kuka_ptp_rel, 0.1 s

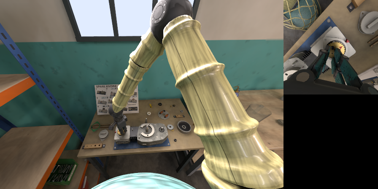R joints 131 -10 37 117 -58 -30 145, 547 107 927, 4 -5 -100, 86 52 1, 16. Torso joints 715. Camera 137 -7 1576, 79 -6 -61, -7 -100 0

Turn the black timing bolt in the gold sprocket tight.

PTP_REL {A1 -0.87, A2 1.26, A3 1.10, A4 0.21, A5 -4.23, A6 -0.88, A7 -8.05}
